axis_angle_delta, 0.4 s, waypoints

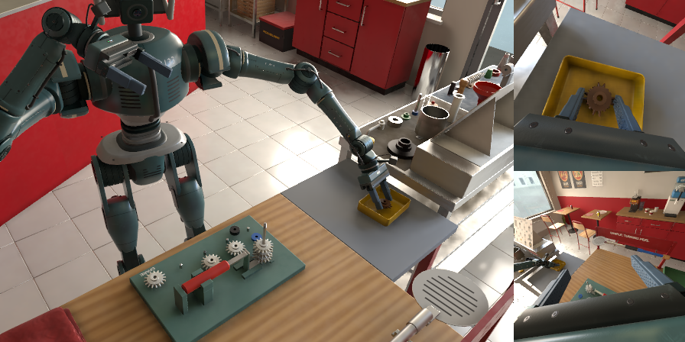R 438 -87 587, 69 62 -37, 70 -70 14, 110. L 517 642 29, 59 17 -79, 28 -96 1, 53. Base. Camera 1228 -327 977, -67 43 -61, 50 86 5

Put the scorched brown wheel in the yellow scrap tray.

right position: 0.0 0.0 0.0
left position: -0.1 0.0 -0.5; rotation: 0.62 -0.01 0.78 0.1; gripper: 4.8
base: 0.0 0.0 0.0
